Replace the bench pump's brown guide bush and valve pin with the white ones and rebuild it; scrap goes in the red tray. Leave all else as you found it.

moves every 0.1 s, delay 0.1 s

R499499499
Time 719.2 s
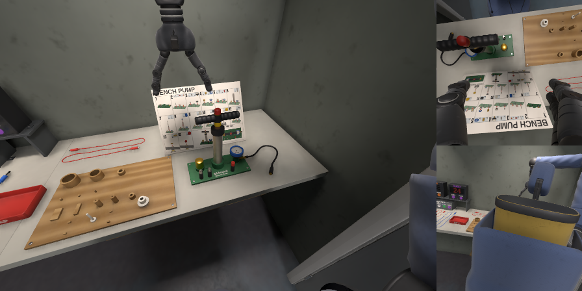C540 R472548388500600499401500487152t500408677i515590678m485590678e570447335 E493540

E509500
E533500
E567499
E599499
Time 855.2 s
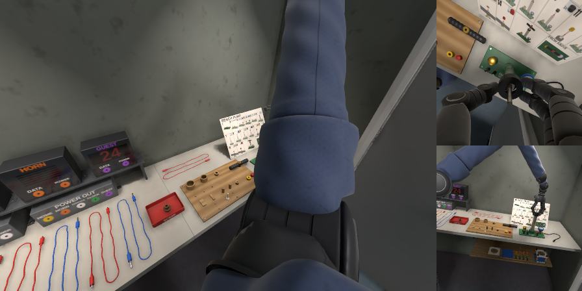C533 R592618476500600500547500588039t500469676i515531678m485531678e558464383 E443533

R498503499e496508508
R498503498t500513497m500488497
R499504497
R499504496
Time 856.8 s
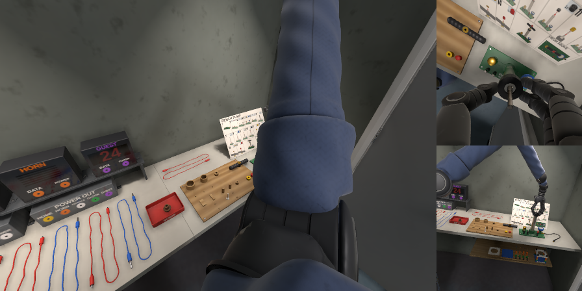C533 R592619476500600500547500589039t500469676i515531677m485530678e557464384 E443533

R501501497
R501498497
R501495498
R500493498
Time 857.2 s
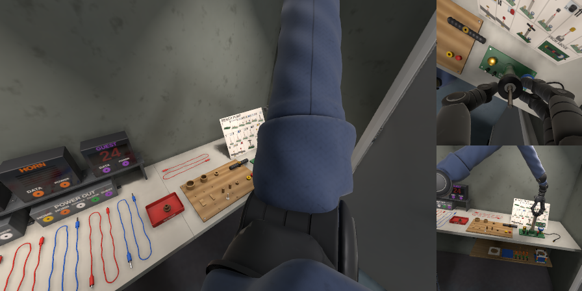C533 R592618475500600500547500588039t500468676i515531678m485529678e556463383 E443533

R500493497
hold
hold
hold
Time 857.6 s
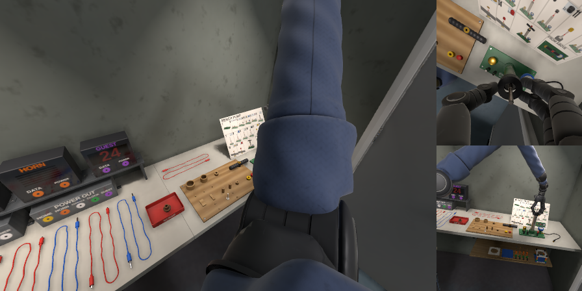C533 R592617475500600500547500588039t500468676i515531678m485529678e556462382 E443533

R500500499
R500501499
hold
R501501498
hold
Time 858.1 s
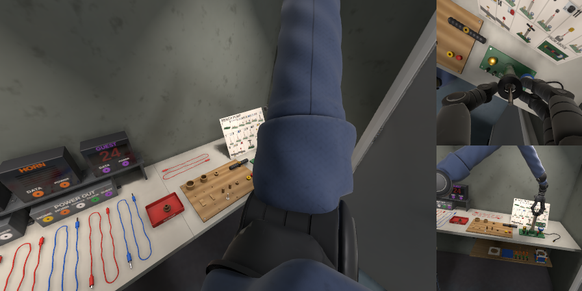C533 R592617475500600500547500588039t500468676i515531678m485529678e556463383 E443533

R502501498
R502501499
R502501501
R500501501
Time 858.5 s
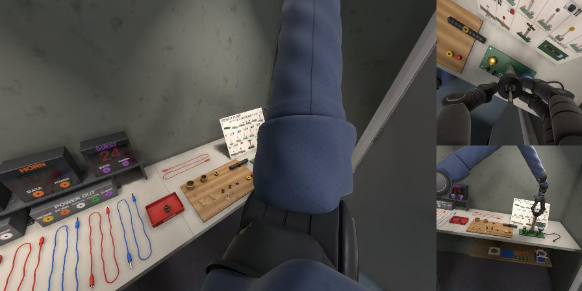C533 R592618475500600500547500588039t500468676i515530677m485529678e557463383 E443533

R498501501
R497501500
R498500498
R498500496
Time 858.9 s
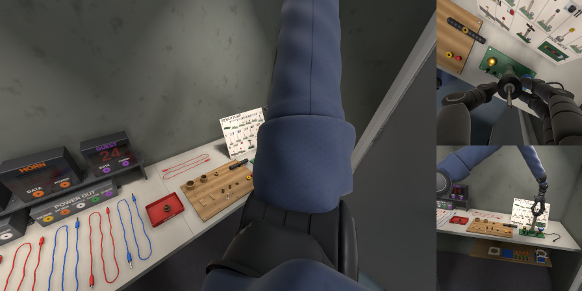C533 R591618476500600500547500588039t500468676i515530677m485529678e556464383 E443533

R499500494
R501500494
R503499496
R504499497
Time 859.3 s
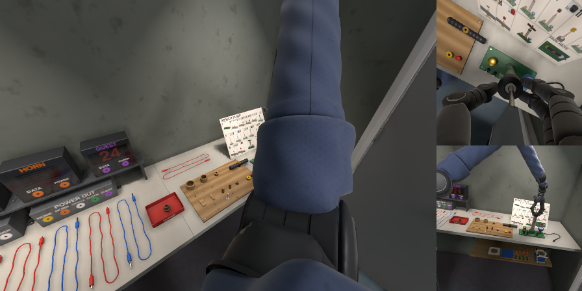C533 R591619475500600500547500588039t500468676i515531678m485529678e556463383 E443533

R505499498
R504499500
R503499501
R501499502
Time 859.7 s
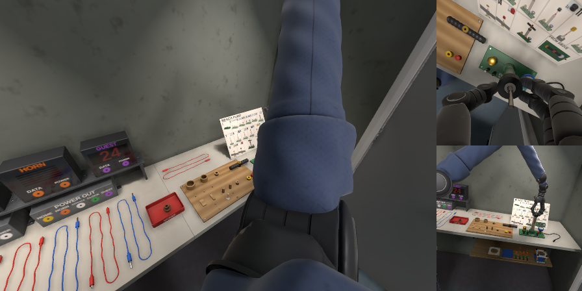C533 R592619475500600500546500589039t500468677i515530677m485529678e557464383 E443533

R499499502i500490498m500490496
R498500500
R498500498
R499499496
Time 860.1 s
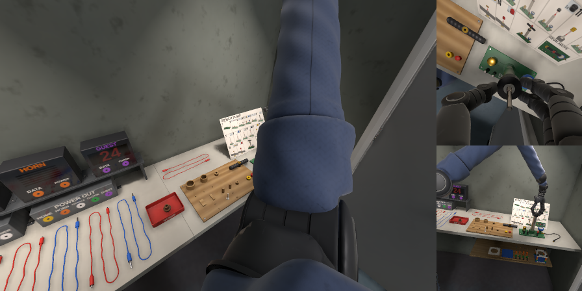C533 R591619476500600500547500588039t500467677i515530678m485528677e556464384 E443533

R500498495
R501498495
R503498496
R503499498
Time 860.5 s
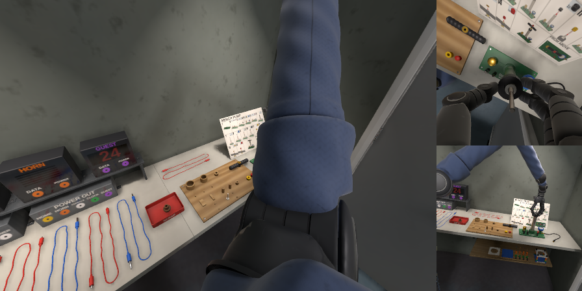C533 R591620475500600500547500588039t500469677i515531678m485529677e556463383 E443533

R502499500
hold
hold
R502501499t500516495i500486497m500488497
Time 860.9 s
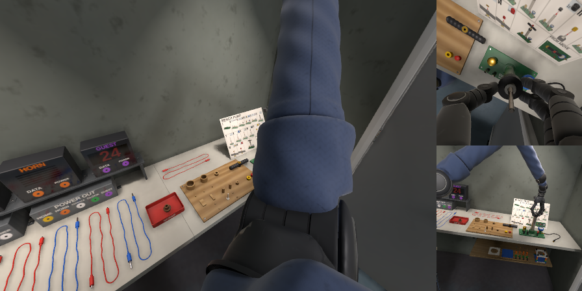C533 R592620475500600500547500588039t500468677i515531678m485529677e556464384 E443533

R502503499500502500500t500518494i500485496m500486496
R501502499500512500500t500518494
R501501499500524500500
R501501499500537500500i500485496
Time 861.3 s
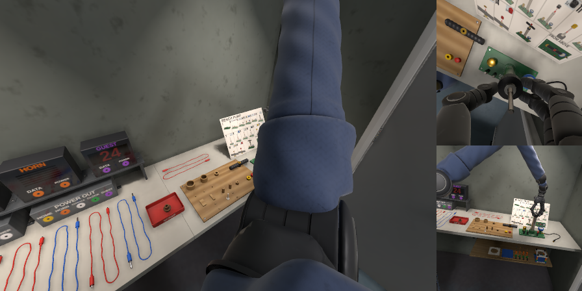C533 R592620475500600500557501582039t500469676i515531678m485529677e560465383 E443533

R501501499501547500500
R500501500500551499500
R500501500500552499500
R500501501500552500500
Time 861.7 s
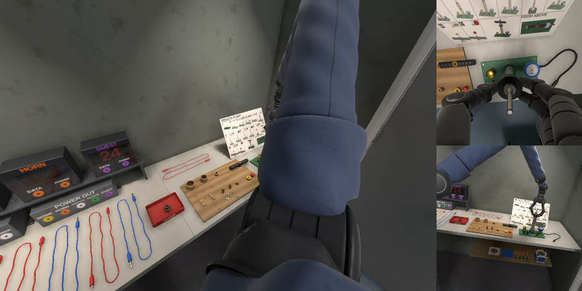C533 R591621476500600500597501526039t500468676i515530678m485529677e572465380 E443533

R501501501500552500500
R502501501500552499500
R502500501500552499500
R502501501500552500500
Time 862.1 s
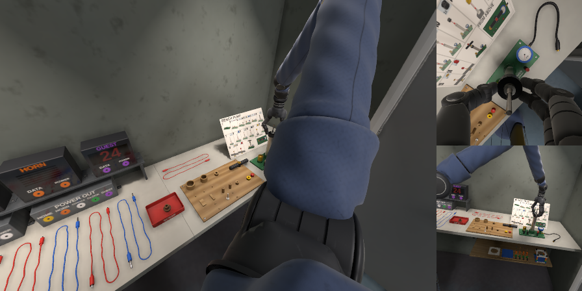C533 R591621476500600500587500450039t500468676i515530677m485529677e585469377 E443533

R503501501500552500500
R503500501500552500500
R504500501499552500500
R504501501499552500500
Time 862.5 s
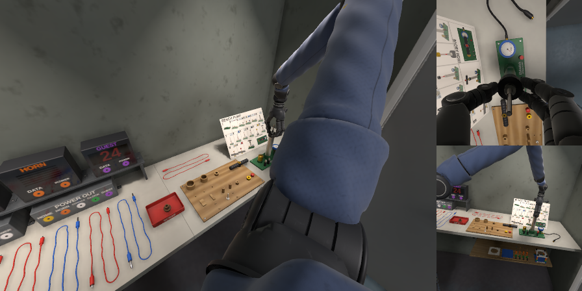C533 R591621477499600501526501403039t500468676i515530677m485529677e597476375 E443533

R504501500500552500500
R505500499500552500500
R505500499500552500500
R505501498500552500500
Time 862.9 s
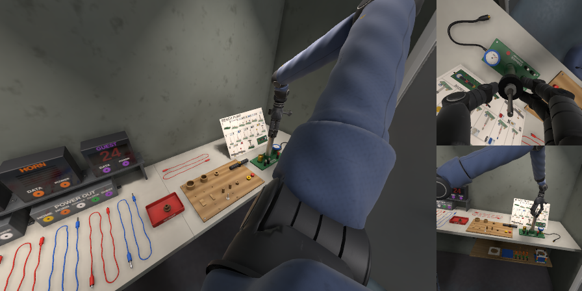C533 R591621477500600501450500413039t500469676i515531677m485530678e607484374 E443533

R504501498500552501500
R504501497499552501500
R504501497499552500500
R503501496500552500500i500483496m500483495
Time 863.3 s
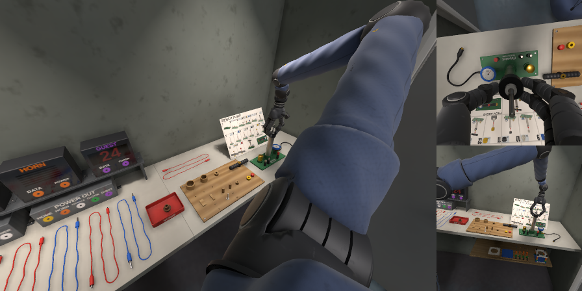C533 R591621477499600500403500474039t500470675i515532678m485531678e615494373 E443533

R502501496500552500500
R502501496500551500500
R502501496500550500500
R502501496500550500500
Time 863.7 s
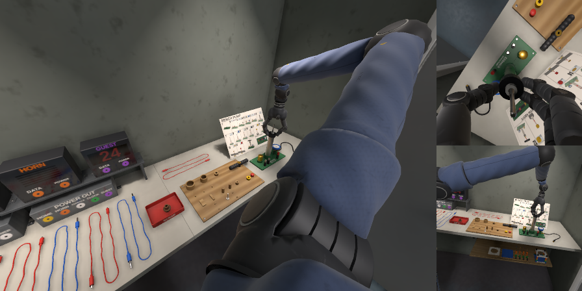C533 R591621476500600500413500549039t500471675i515533678m485531678e621502373 E443533

R501501497500549501500
R501501497500549501500
R501501497500550500500
R500501498500550500500
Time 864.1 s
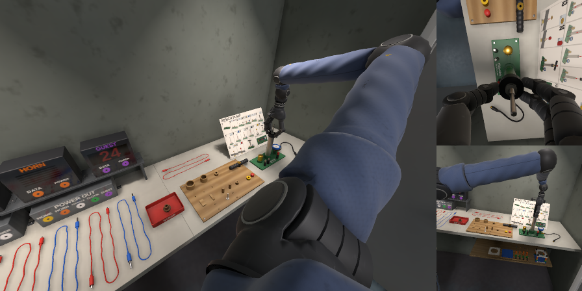C533 R591621476499600500469500595039t500470675i515533678m485531678e625509373 E443533

R500501498500549500500
R500501498500544500500e498508506
R500501498500536500500e491490505
R500501498500523500500e490486504
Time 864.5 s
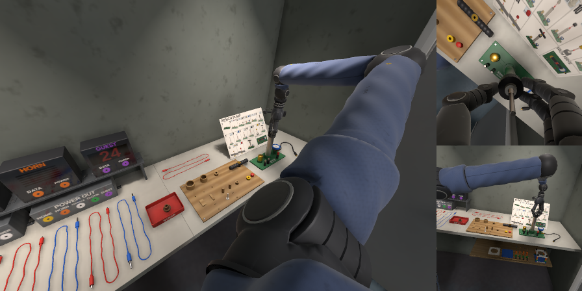C533 R590622475500600500537500593039t500470676i515532678m485530678e624510373 E443533

hold
hold
Rt500516496i500484496m500485496
Rt500508498i500492498m500493498
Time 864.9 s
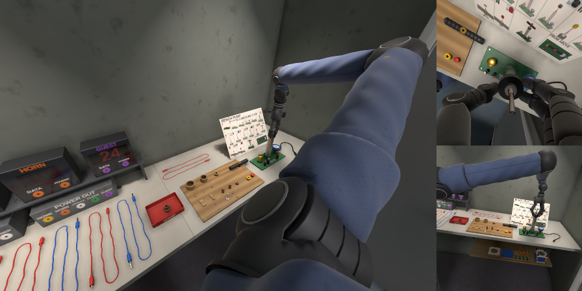C533 R590622475500600500549500587039t500470676i515532678m485530678e624508373 E443533

Rt500499500i500500501m500501500
Rt500499500i500502500m500502500
Rt500497500i500503500m500503500
R501501498500501500500t500497500i500504500m500503500
Rt500491500i500508500m500508500
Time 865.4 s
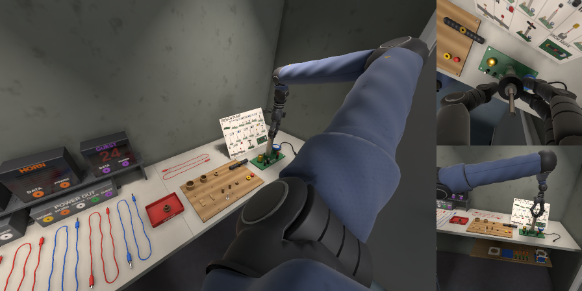C533 R590622475500600500549500587045t500466676i515535678m485533678e624508373 E443533

hold
Rt500494501i500504500
Rm500503500
R500498499
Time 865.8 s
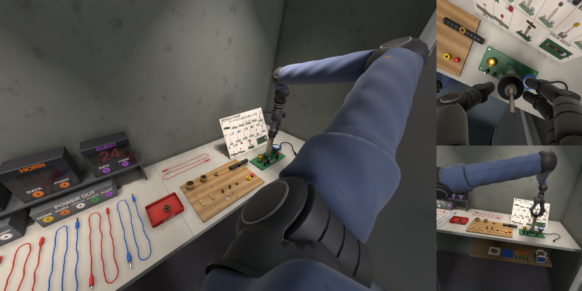C533 R590622475500600500549500587059t500459676i515541678m485540678e624508373 E443533

R500498499500492500500
R500498499500480499500
R500498499500468499500
R500498499500457500500
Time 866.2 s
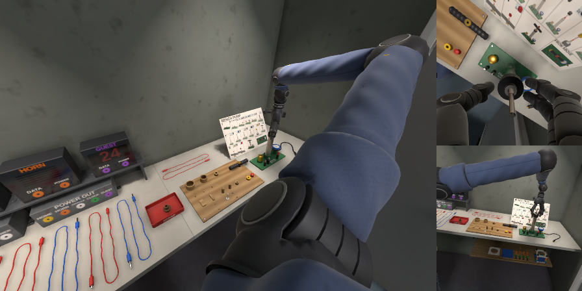C533 R590622475501600500523500597060t500458677i515541678m485540678e622505373 E443533

R500498498500452500500
R500498499501451500500
R500498499501450500500
R500498498500450500500e484484505
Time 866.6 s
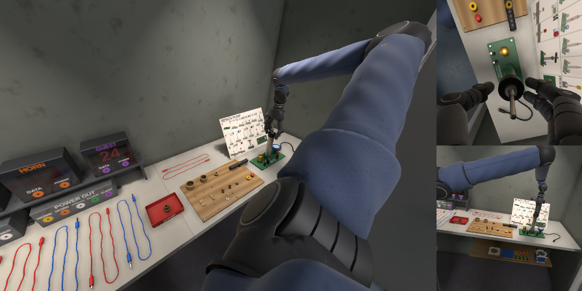C533 R591622475500600500450500587060t500458677i515541678m485540678e618498373 E443533

R500498498500450500500
R500497499500449500500
R500498499501448500500
R500498499501448500500
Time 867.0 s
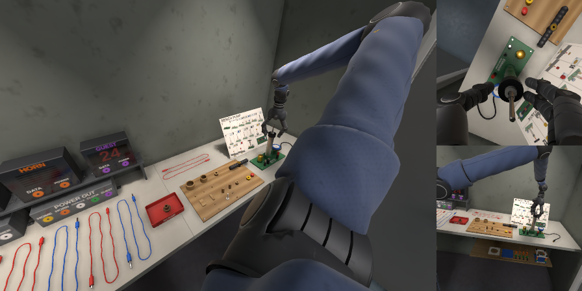C533 R591622475500600500403500526060t500458677i515541678m485540678e611488373 E443533

R500498498500448499500
R500498498500448499500e476484508
R500498499501448500500
R501498499501448500500
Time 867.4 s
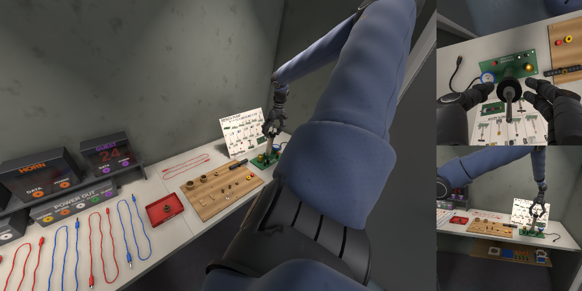C533 R591622475500600500414500449060t500458677i515541678m485540678e601479374 E443533

R501498498500448500500
R500498498500448500500
R500498499501448500500e472490509
R501498499501448500500
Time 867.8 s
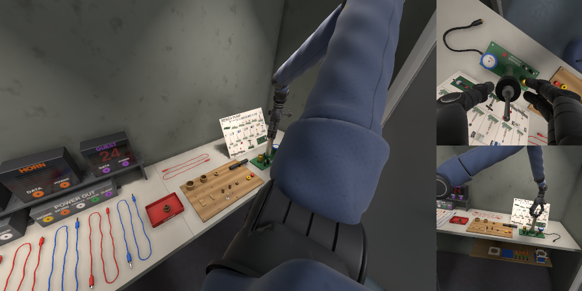C533 R591622475500600500477500403060t500458677i515541678m485540678e589472376 E443533

R501497498501449500500
R500498498500448500500
R501498498500448500500
R500498499501448500500
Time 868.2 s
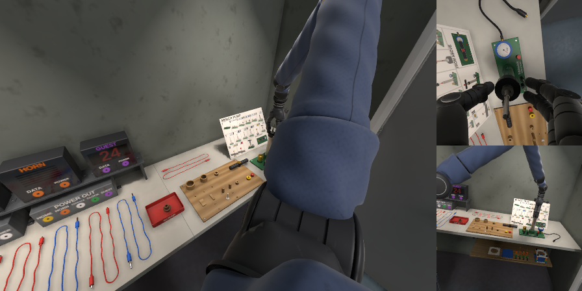C533 R591622475500600499554499416060t500458677i515541678m485540678e576467379 E443533

R500498499501448500500
R500499498500448500500
R501498498500449500500
R501498499501448500500
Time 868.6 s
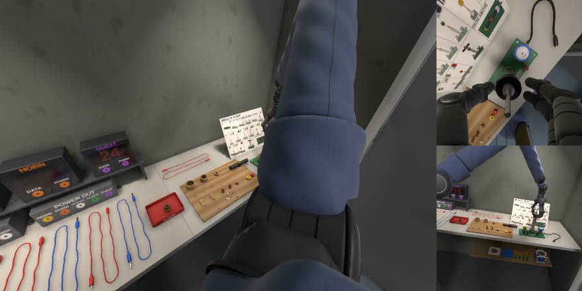C533 R591621475500600500598500480060t500458677i515541678m485540678e563465382 E443533

R501498499501448500500
R501498498500448500500
R500498498500448500500
R501499498500448500500
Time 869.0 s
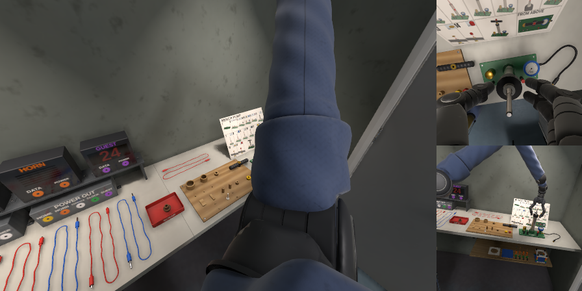C533 R592621475500600500582500557060t500458677i515541678m485540678e550466387 E443533

R501498499500452500500
R500498499500461500500
R500498498501473500500
R501498498501488501500
